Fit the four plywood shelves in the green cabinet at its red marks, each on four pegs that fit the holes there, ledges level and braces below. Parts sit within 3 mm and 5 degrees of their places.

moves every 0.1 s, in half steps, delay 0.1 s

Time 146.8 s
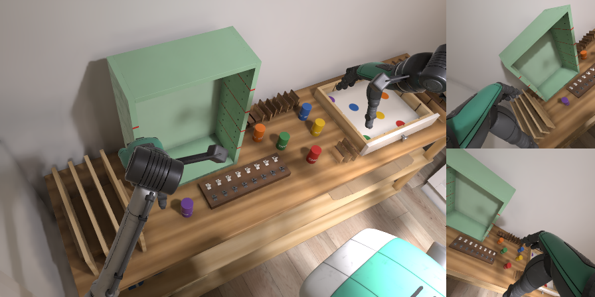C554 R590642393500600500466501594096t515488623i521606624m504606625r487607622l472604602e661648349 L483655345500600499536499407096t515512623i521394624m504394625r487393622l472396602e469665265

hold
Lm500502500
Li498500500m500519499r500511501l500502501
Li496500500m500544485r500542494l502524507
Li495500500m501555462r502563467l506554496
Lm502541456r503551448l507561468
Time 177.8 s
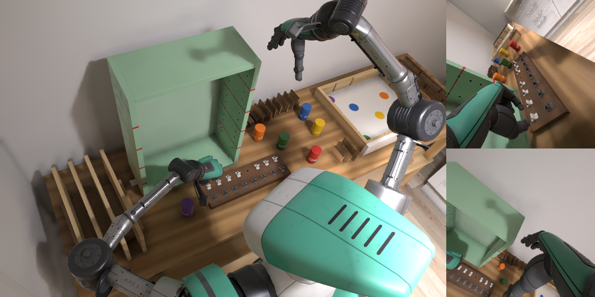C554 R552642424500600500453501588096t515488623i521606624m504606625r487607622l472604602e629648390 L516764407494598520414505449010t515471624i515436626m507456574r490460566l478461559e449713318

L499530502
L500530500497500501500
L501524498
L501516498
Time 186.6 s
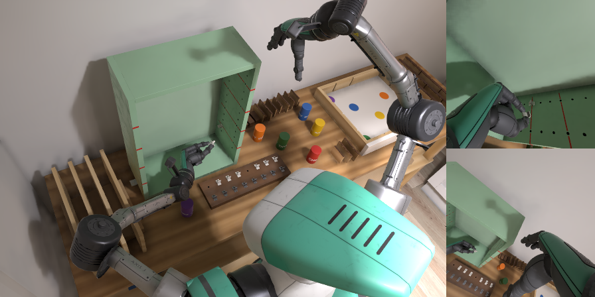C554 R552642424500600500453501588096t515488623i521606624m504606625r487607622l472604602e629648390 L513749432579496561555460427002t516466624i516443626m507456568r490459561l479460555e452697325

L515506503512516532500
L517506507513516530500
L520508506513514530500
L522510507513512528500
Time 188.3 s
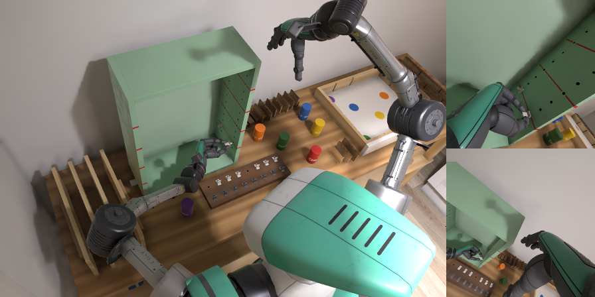C554 R552642424500600500453501588096t515488623i521606624m504606625r487607622l472604602e629648390 L527753437586520547548496413002t516466624i516443626m507456568r490459561l479460555e458701334

hold
hold
hold
L502500501502500501500
L502502504
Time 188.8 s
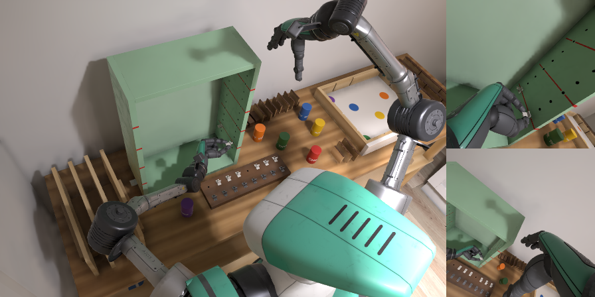C554 R552642424500600500453501588096t515488623i521606624m504606625r487607622l472604602e629648390 L527754438586521547549496413002t516466624i516443626m507456568r490459561l479460555e459700335

L502502504
L501500503
L502500501
L501502498
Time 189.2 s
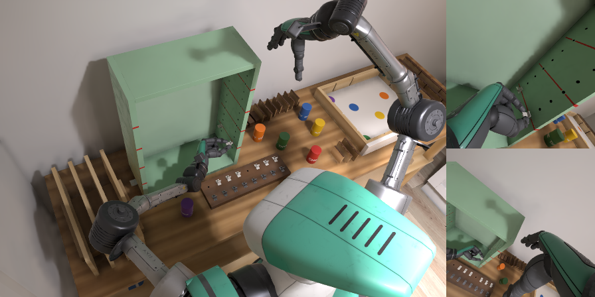C554 R552642424500600500453501588096t515488623i521606624m504606625r487607622l472604602e629648390 L528754438585521547549496413002t516466624i516443626m507456568r490459561l479460555e459700336

L501500498
hold
hold
L501498503
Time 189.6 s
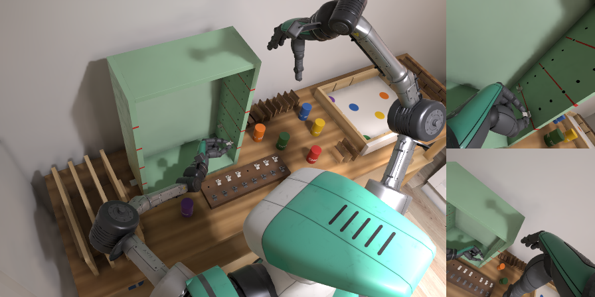C554 R552642424500600500453501588096t515488623i521606624m504606625r487607622l472604602e629648390 L528754438585521547549496413002t516466624i516443626m507456568r490459561l479460555e459700336

L502498501
hold
L501500498
hold
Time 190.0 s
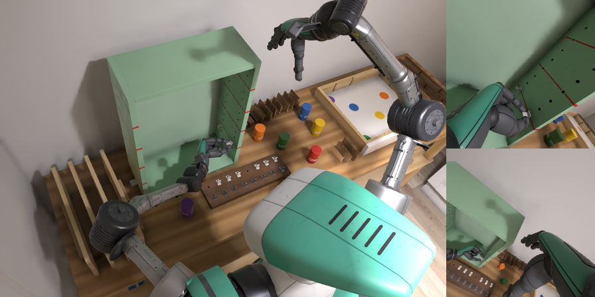C554 R552642424500600500453501588096t515488623i521606624m504606625r487607622l472604602e629648390 L528754438585521547549496413002t516466624i516443626m507456568r490459561l479460555e459700336

hold
hold
L502500501
hold
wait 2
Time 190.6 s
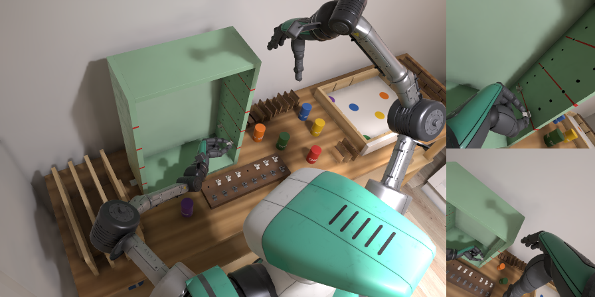C554 R552642424500600500453501588096t515488623i521606624m504606625r487607622l472604602e629648390 L528754439585521547549496413002t516466624i516443626m507456568r490459561l479460555e460700336

L504498501499498502500
L506498502498498503500
L508496503
L508498503
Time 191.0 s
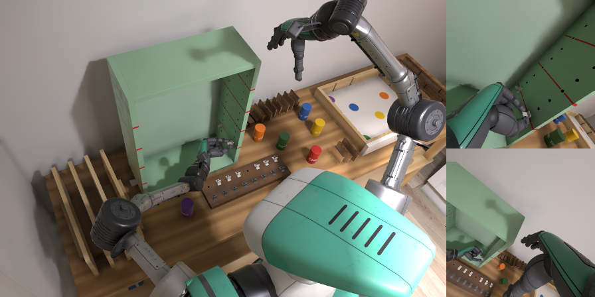C554 R552642424500600500453501588096t515488623i521606624m504606625r487607622l472604602e629648390 L529754439585523548550496413002t516466624i516443626m507456568r490459561l479460555e460699337

hold
L502500501
hold
hold
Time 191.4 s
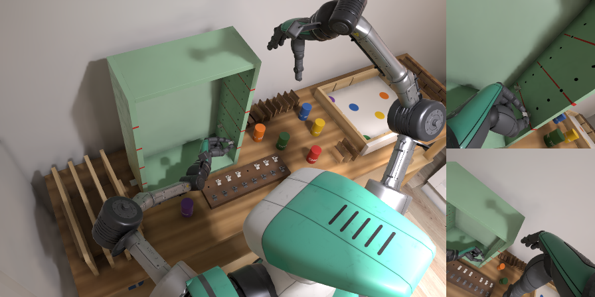C554 R552642424500600500453501588096t515488623i521606624m504606625r487607622l472604602e629648390 L530754439585523548550496413002t516466624i516443626m507456568r490459561l479460555e461699338

hold
Lt501498499i500502499
Lt500501500i500501500
Li500499500
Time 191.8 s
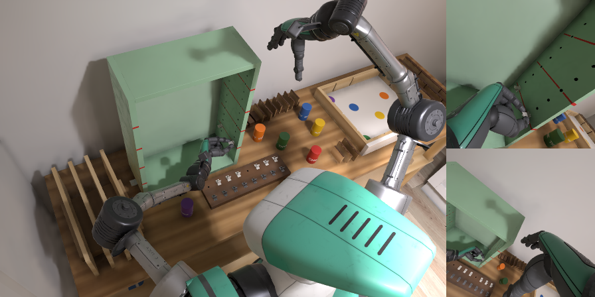C554 R552642424500600500453501588096t515488623i521606624m504606625r487607622l472604602e629648390 L530754439585523548550496413002t516467624i516442626m507456568r490459561l479460555e461699338

Lt500501500i500498500
Lt500502500i500497500
Lt500503500i500497500
Li499495500m500500501r500500501l500500501
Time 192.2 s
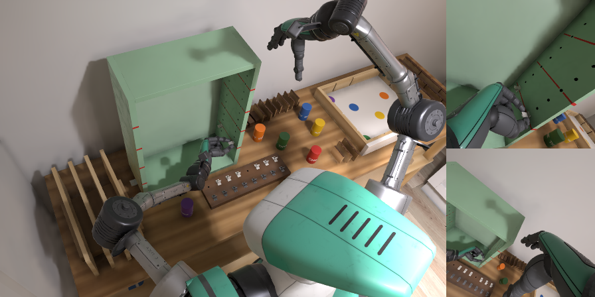C554 R552642424500600500453501588096t515488623i521606624m504606625r487607622l472604602e629648390 L530754439585523548550496413006t516469624i516440626m507456568r490459561l479460555e461699338

Lt499501500m500500502r500500502l500501502
Lr500501503l500501503
Lm500500502r500501503l501501503
L497498498m500500502r500500502
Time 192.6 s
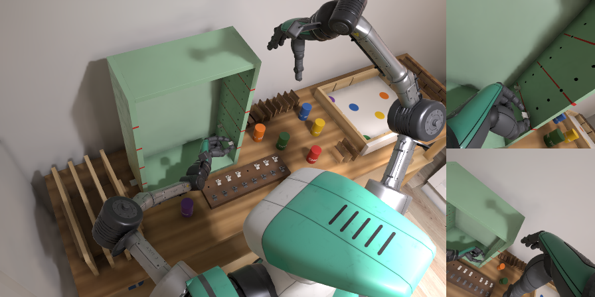C554 R552642424500600500453501588096t515488623i521606624m504606625r487607622l472604602e629648390 L530754439585523548550496413009t515470624i515436626m507456570r490460564l478460558e461699338

L490498493m500500502r500500502
L482500491m499500502l500500501
L473500487m499500502
L466498480500498500500
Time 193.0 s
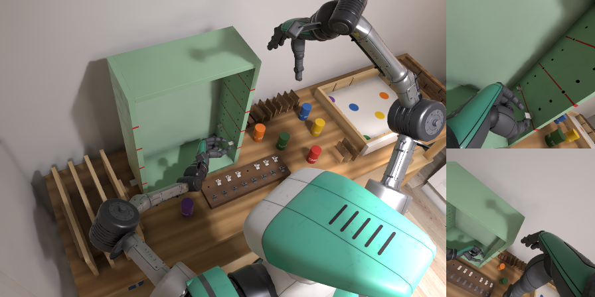C554 R553642424500600500453501588096t515488623i521606624m504606625r487607622l472604602e629648390 L527754438585523548550496414009t515470624i515435626m506456572r490460566l479461559e460699336

L454498475499496497500m500500502
L453496476495494489500
L465494484488488478500
L476494493488484471500
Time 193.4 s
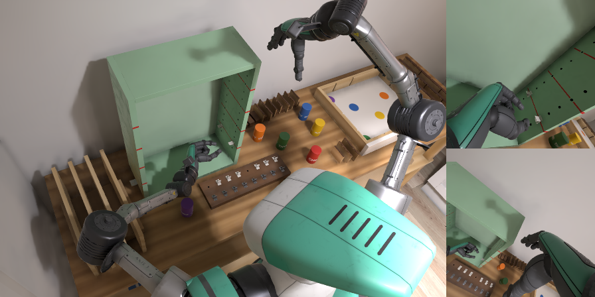C554 R552642424500600500453501588096t515488623i521606624m504606625r487607622l472604602e629648390 L518753433584520551553491416009t515470624i515435626m506456574r490460566l478461560e454699329

L482494498488484468500
L484496499487484470500
L484496499487482470500
L486496500488482468500
